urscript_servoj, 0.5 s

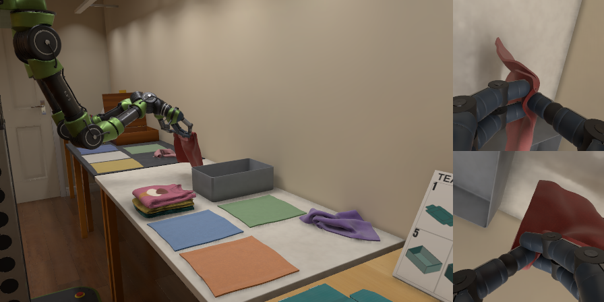R joints -23 18 96 -55 -75 -91, 689 -90 248, 61 0 -79, -42 85 -33, 0, tips 0 -3 140, 12 1 142, -12 9 145. L joints -17 13 103 -26 -50 -152, 683 94 248, 51 0 -86, 86 9 50, 0, tips 0 7 142, 12 -7 144, -12 -8 144. Torso joints 703. Base. Camera 2 -1717 538, 47 86 -21, 88 -48 -3
servoj([-0.4096, 0.3079, 1.6789, -0.9670, -1.3019, -1.5807]) # right
rq_move(255) # right
set_thumb([0.000, -0.003, 0.140]) # right
set_index([0.012, 0.001, 0.142]) # right
set_middle([-0.012, 0.009, 0.145]) # right
servoj([-0.3051, 0.2310, 1.7981, -0.4584, -0.8766, -2.6586]) # left
rq_move(255) # left
set_thumb([0.000, 0.007, 0.142]) # left
set_index([0.012, -0.007, 0.144]) # left
set_middle([-0.012, -0.008, 0.144]) # left
set_torso([0.703])
set_base([0.000, 0.000, 0.0000])

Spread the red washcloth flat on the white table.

servoj([-0.4378, 0.2077, 1.7010, -0.9454, -1.3414, -1.5671]) # right
set_thumb([0.000, 0.016, 0.129]) # right
set_index([0.012, -0.012, 0.135]) # right
set_middle([-0.012, -0.013, 0.134]) # right
servoj([-0.3343, 0.1104, 1.8262, -0.4895, -0.8698, -2.6062]) # left
set_thumb([0.000, -0.016, 0.128]) # left
set_index([0.012, 0.011, 0.134]) # left
set_middle([-0.012, 0.010, 0.134]) # left
